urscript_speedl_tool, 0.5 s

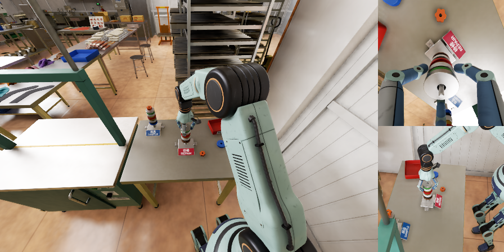R -20 567 516, 0 100 -1, -93 0 -37, 59, tips 0 -37 146, 33 19 146, -33 19 147. Base. Camera 718, 0 72 69, 100 0 0

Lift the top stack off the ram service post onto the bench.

speedl(in_tool([0.000, 0.000, -0.013, 0.00, 0.00, 0.00]), a=5)
rq_move(191)
set_thumb([0.000, 0.041, -0.013])
set_index([-0.049, -0.029, -0.021])
set_middle([0.050, -0.029, -0.021])
set_base([0.000, 0.000, 0.000])
